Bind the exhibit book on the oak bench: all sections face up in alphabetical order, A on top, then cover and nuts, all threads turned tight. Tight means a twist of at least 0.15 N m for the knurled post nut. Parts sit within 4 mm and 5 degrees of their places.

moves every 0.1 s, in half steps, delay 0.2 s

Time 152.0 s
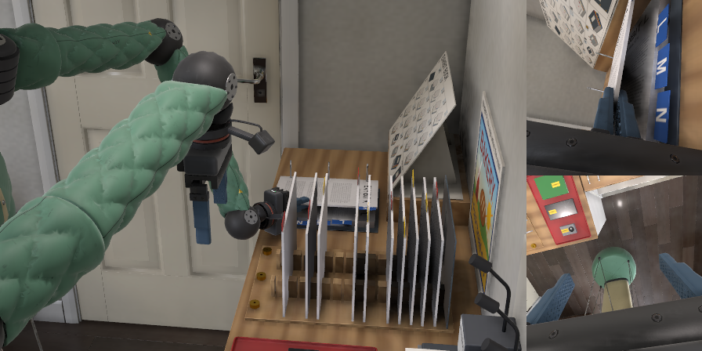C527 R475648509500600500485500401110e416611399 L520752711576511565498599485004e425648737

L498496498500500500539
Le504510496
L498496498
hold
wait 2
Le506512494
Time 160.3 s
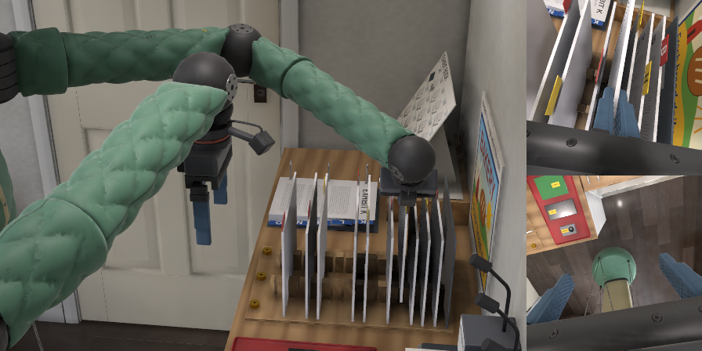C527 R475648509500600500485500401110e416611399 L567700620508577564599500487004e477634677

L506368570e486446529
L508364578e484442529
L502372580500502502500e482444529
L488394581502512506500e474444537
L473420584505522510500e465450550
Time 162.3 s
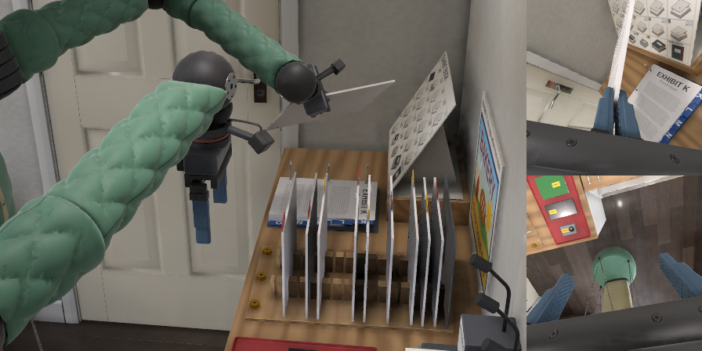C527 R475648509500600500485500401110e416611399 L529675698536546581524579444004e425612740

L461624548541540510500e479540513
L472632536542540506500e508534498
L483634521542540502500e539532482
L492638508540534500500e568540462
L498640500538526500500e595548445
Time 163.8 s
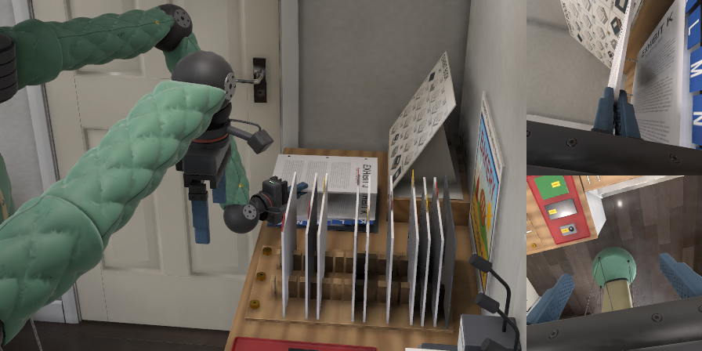C527 R475648509500600500485500401110e416611399 L519741712575501566500600499004e433638734

Le500516498
L498492498
Le496520500
L500496496502502498500
L498504496500502498500e496520500
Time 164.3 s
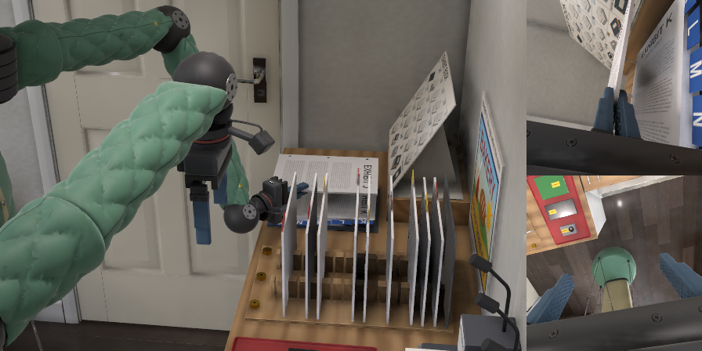C527 R475648509500600500485500401110e416611399 L520741712575501566500600499004e431639735

L500510496496502498500e498522498
L496522500494500500500e500526496
L498532500490500501500e502530494
L498536500488502501500e492538498
L498530500490502501500e490532501
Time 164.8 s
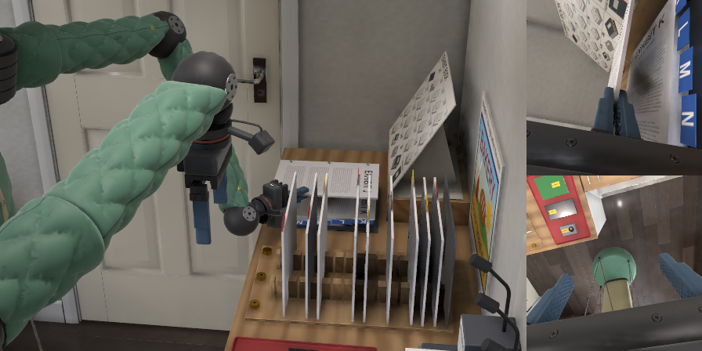C527 R475648509500600500485500401110e416611399 L520745711576504565499600495004e428643737

L498520500492500500500e498524496
L498506498
hold
hold
hold
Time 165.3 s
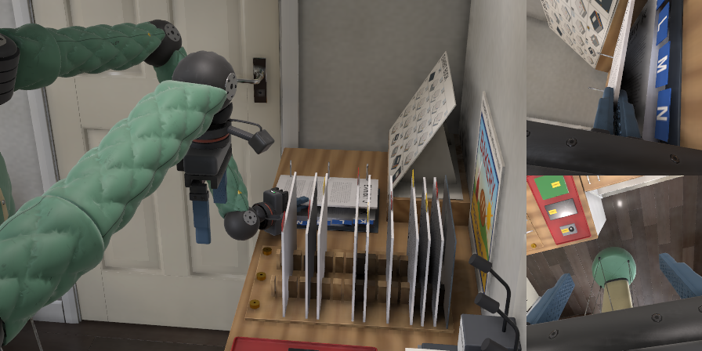C527 R475648509500600500485500401110e416611399 L520752712576510564498599487004e425649738

hold
hold
L498494498
L500494496
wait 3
L498496498500502500529
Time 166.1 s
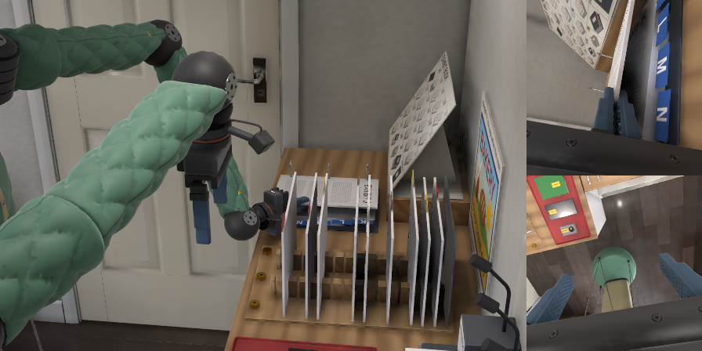C527 R475648509500600500485500401110e416611399 L520752712576510564498599487004e425649737

Le504510496
hold
hold
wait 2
Le506512494
Le500516496
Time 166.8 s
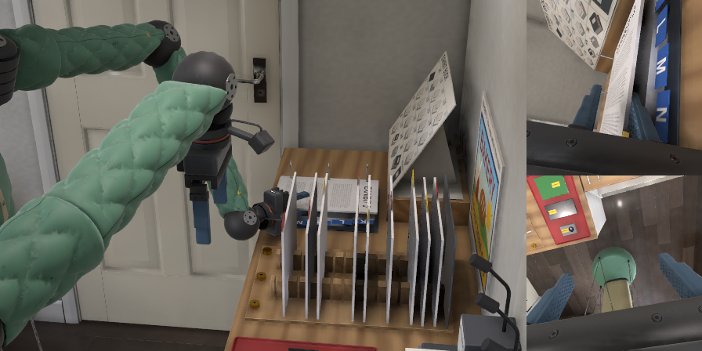C527 R475648509500600500485500401110e416611399 L520752711576510564498599487034e424649738

L492496496498500500500
L485494491496500500500
L473494479490500501500
L458494468484500503500
L448496459480500503500
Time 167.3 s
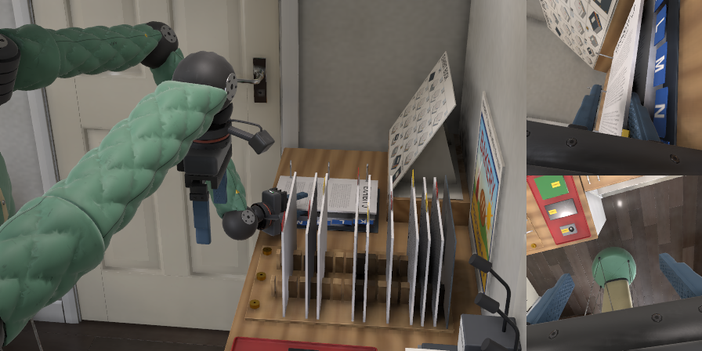C527 R475648509500600500485500401110e416611399 L519752710576512564498599485033e422650739

L444496457478500503500
L444494457476500503500
L446488459474500503500
L454472466472500506500
L465450476468500506500
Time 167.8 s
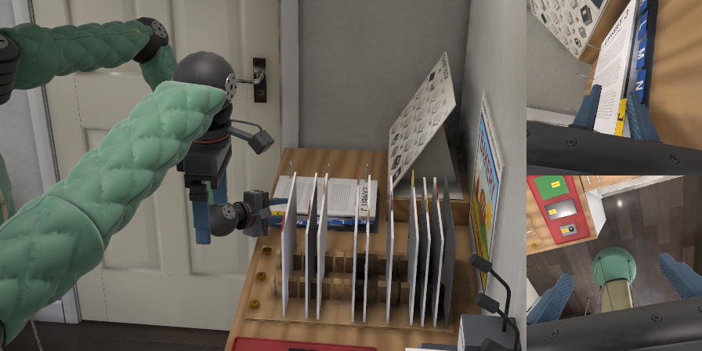C527 R475648509500600500485500401110e416611399 L506752701576526560495594467033e416649743

L475424485464496504497
L484404493458490504500
L490392497456480504500
L494390498458470502500
L501394490460462500494
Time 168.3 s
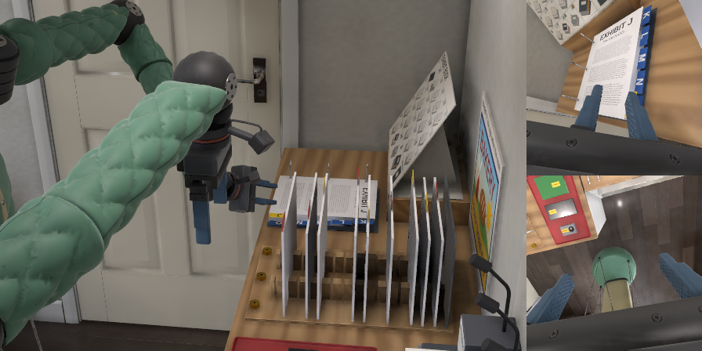C527 R475648509500600500485500401110e416611399 L499735696571547552493578438030e400639752

L513400475464456498500e522482495
L528406454466452496495e563488479
L544406433467450492500e590492469
L552410421469450490497e610492456
L557408411471450486500
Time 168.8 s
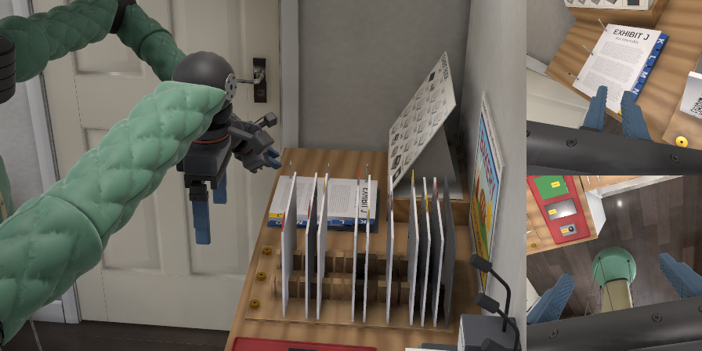C527 R475648509500600500485500401110e416612399 L502710690553565555521553418019e397632753

L557422409471450484500
L557444409473450481500
L559466409475450479500
L561486407477450477500
L561500407481452477497e611522412
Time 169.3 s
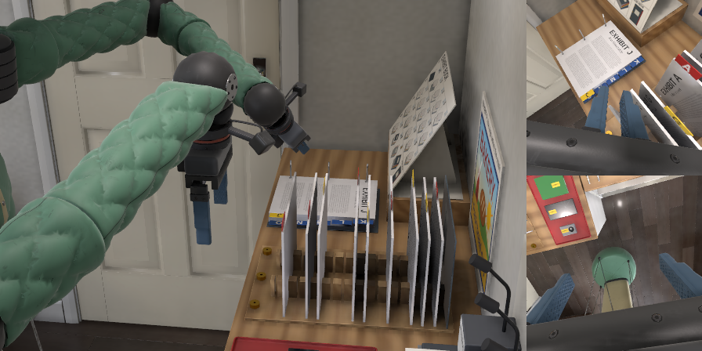C527 R475648509500600500485500401110e416611399 L517693668537573557562527426016e423631741

L563504404483450477500e609524406
L563506404489448481500e610528392
L564516398493446484500e615510377
L564520398497452490500e615466365
Re506508504 L564524398498458494500e610440354
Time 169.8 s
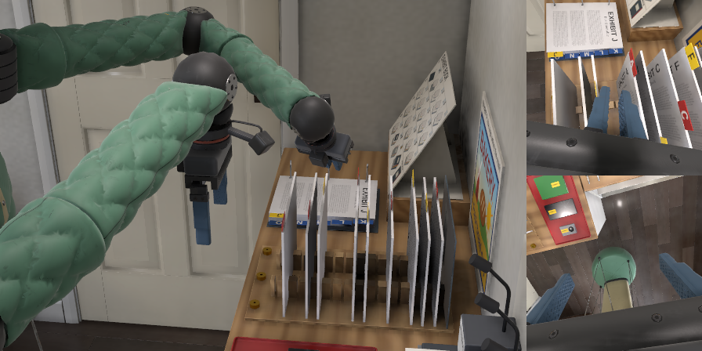C527 R475648509500600500485500401110e416611399 L534694644524577560591503459013e449636720

L557520411500470498500e589448367
L541516436500482498500e559480401
L522510463
L507504488498498500500
hold
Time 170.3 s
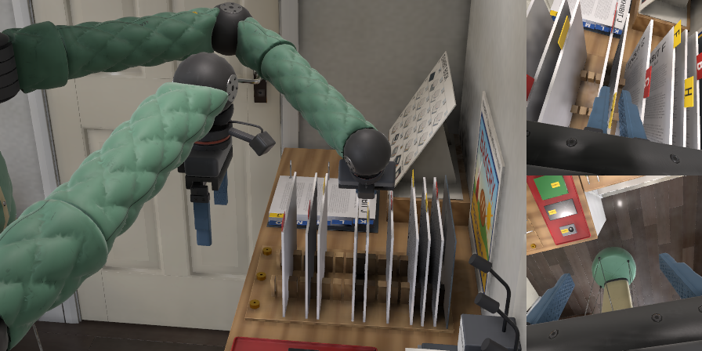C527 R475648508500600500485500401110e416611399 L548700623509576564599500487013e471626690

hold
L498498500
hold
hold
L498498498
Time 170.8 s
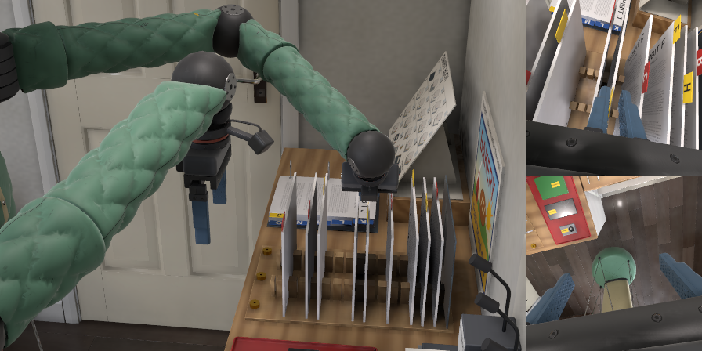C527 R475648509500600500485500401110e416611399 L549700622508577564599500487013e473627688

L498498500
hold
hold
hold
L498508500
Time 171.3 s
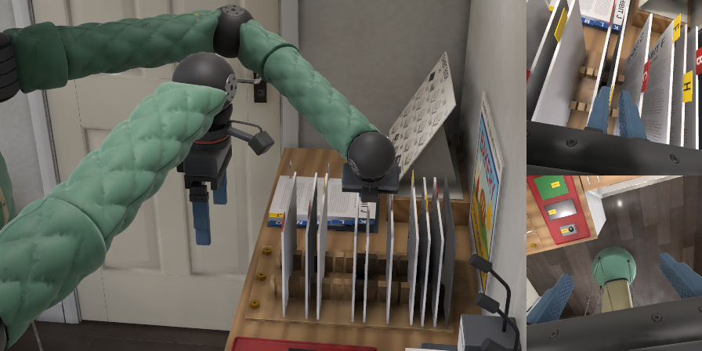C527 R475648509500600500485500401110e416611399 L549701622508577564599500487013e473627688

L498520500
L496540500
L496552502
L496556502e513532473
L498546502
L498528500
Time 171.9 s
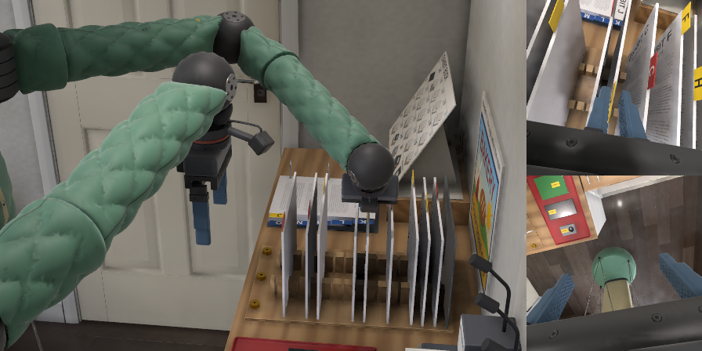C527 R475648509500600500485500401110e416611399 L549708622508577564599500487013e473631687

L496516502
hold
hold
hold
L498498500500500500487
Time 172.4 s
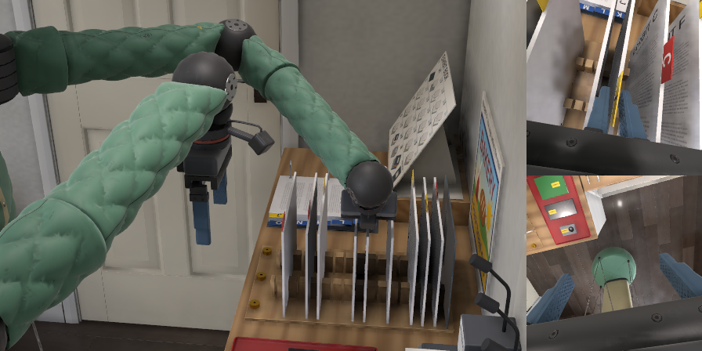C527 R475648509500600500485500401110e416611399 L549716622508576564599500487013e473634686

hold
hold
L498496500
hold
hold
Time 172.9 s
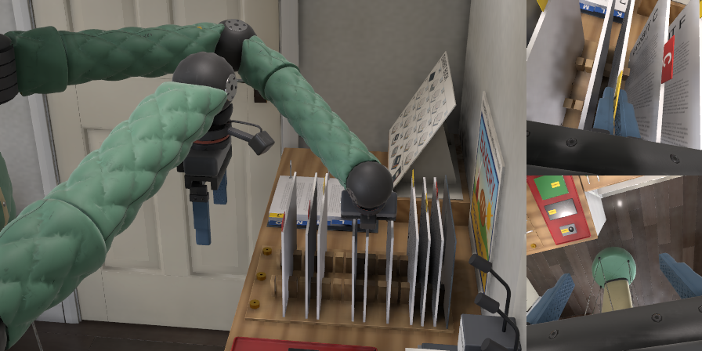C527 R475648509500600500485500401110e416611399 L549716622508576564599500487004e473634686

hold
hold
hold
hold
L496494502
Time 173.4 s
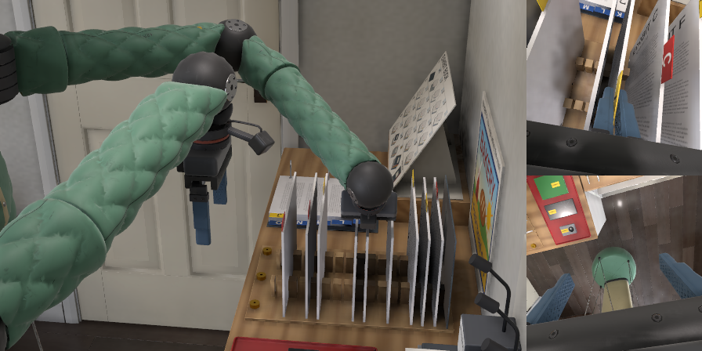C527 R475648509500600500485500401110e416611399 L549716622508576564599500487004e473634686

hold
hold
hold
L498478500
L498456500
L498420500e506468492
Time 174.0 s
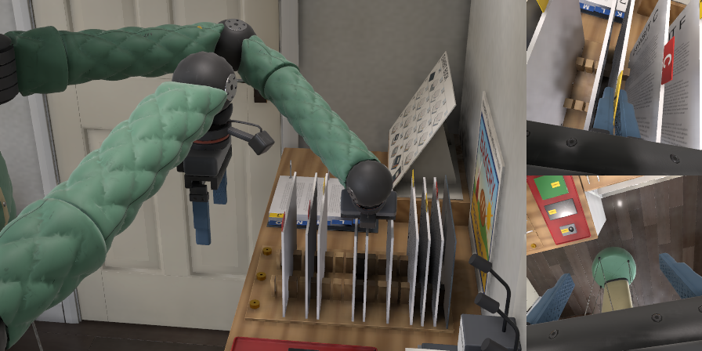C527 R475648509500600500485500401110e416611399 L548716622508577564599500487004e473634686

L496394504e502454500
L499372518e498446506
L500368534e491450517
L505362554e482444529
L506366570e476448535
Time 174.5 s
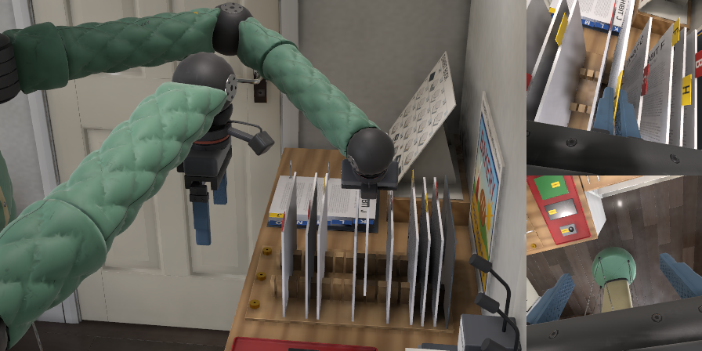C527 R475648509500600500485500401110e416612399 L548697624508577564599500487004e472625690

L506370578e474452535
L504372580502502500500e472446534
L496392580502510504500e466424532
L484418581505520510500e458408532
L468450582507532520500e450412537
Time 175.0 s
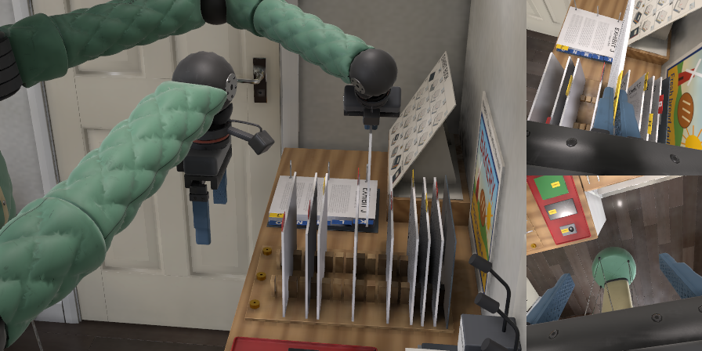C527 R475648509500600500485500401110e416611399 L550663640509577563599500486004e463610702

L458480580510540528500e452446539
L454502581514544535500e458480540
L454510577518544537500e464500538
L456516575522542537500e468504534
L458520572524542535500e470508532
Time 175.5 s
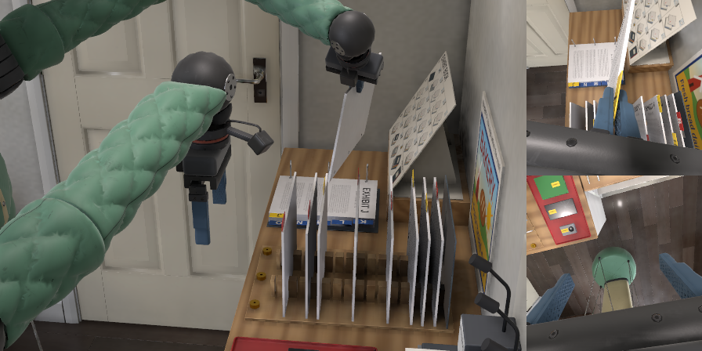C527 R475648509500600500485500401110e416611399 L543653662513575565589520459004e448593716

L456524573528542533500e468514534
L456526571530542530500e466524536
L456536575532542528500
L458544574533542526500
L460558572535542524500e460548540
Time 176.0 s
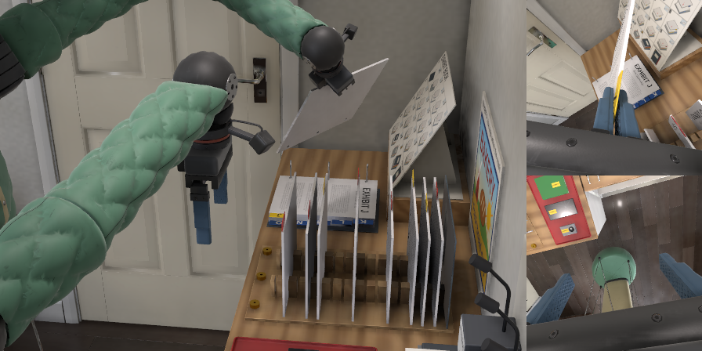C527 R475648509500600500485500401110e416611399 L533660681519564575558554439004e435596729

L460574570537540522500e458572542
L462590570537538518500e458576538
L467596564535538514500
L471608556537538510500
L473620548540538508500e494536506
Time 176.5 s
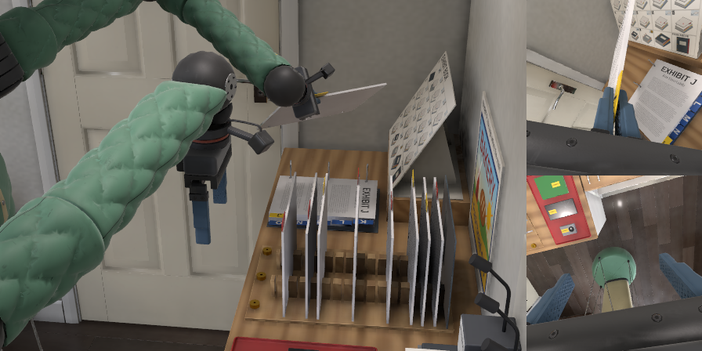C527 R475648509500600500485500401110e416611399 L524677700538545581522581445004e420610742

L480632535542540506500e518532493
L489634521542540504500e549530475
L496634508540534502500e578536458
Re508502506 L500634500538528500500e595548445
L502622496532520498500e597562437
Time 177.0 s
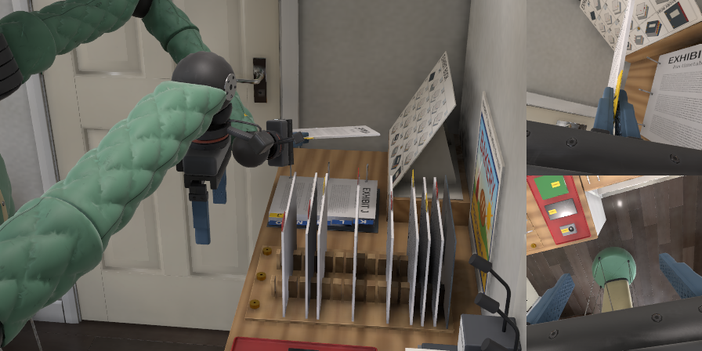C527 R475648509500600500485500401110e416612399 L519709711564520574501596473004e417620745

L498606496526510497500e587568437
L498576496516504497500
L496544498508500500500
L496514498e513524487
L496500500502500498500
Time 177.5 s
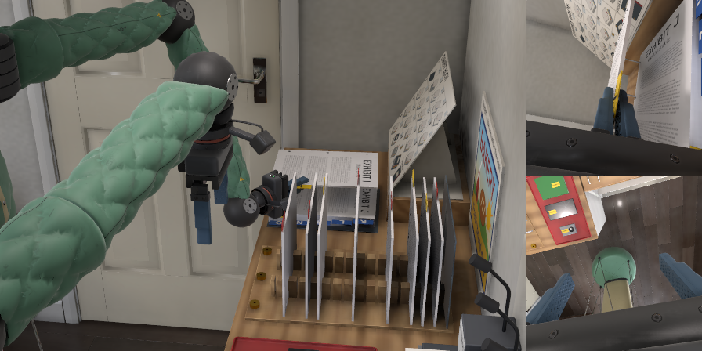C527 R475648509500600500485500401110e416611399 L520739712575501566500600499004e435634733

hold
hold
hold
hold
hold
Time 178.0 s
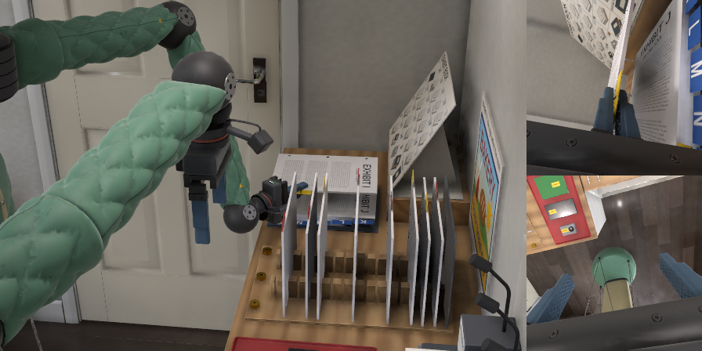C527 R475648509500600500485500401110e416611399 L519741712575500566500600499004e435636732

L498494496
hold
hold
L498494500504500498500
hold
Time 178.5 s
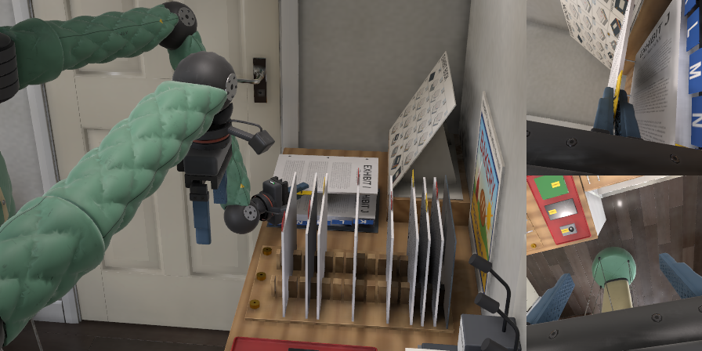C527 R475648509500600500485500401110e416611399 L520741711575500566500600499004e435636732

hold
L498494498e504510496
L498494498500500498500e496512502
L496498500e496514502
L498502498498502500500e498516500
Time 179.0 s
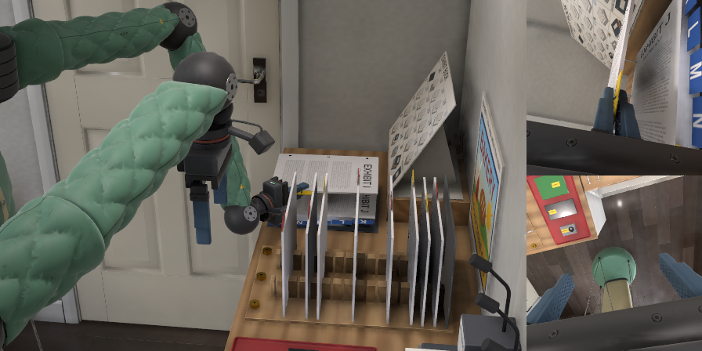C527 R475648509500600500485500401110e416611399 L520741711575500566500600500004e435637732

L498512498498502500500e496522500
L498522500494502500500e500528496
L498532500492500500500e496534498
L498534500490500501500e494538498
L498528500492500498500e494534498
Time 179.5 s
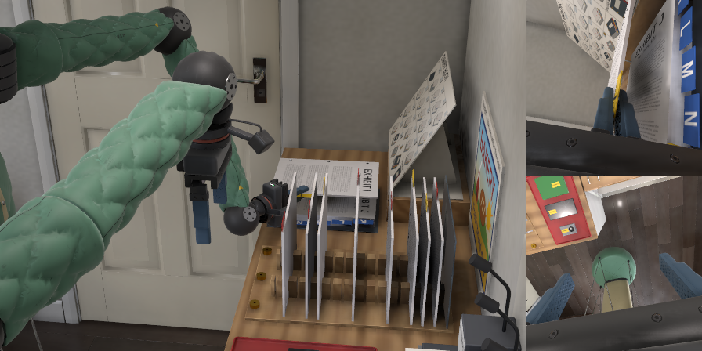C527 R475648509500600500485500401110e416611399 L520745712576503565499600496004e432641734

L498518500494500498500e500524496
hold
L496498498
hold
L498496498
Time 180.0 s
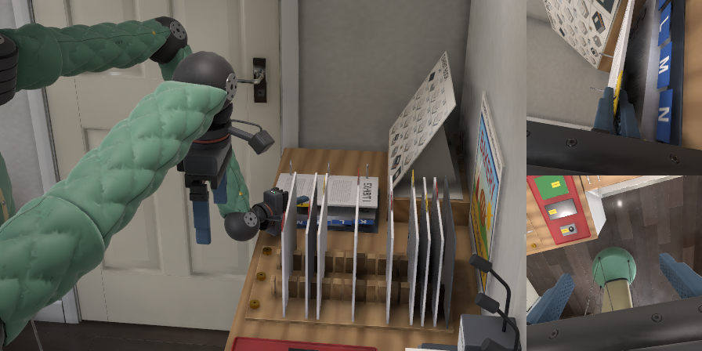C527 R475648509500600500485500401110e416612399 L520752712576508565499599489004e429647736

L498496498500500500522
L498496498e506510494
Le502512496
hold
L498496500
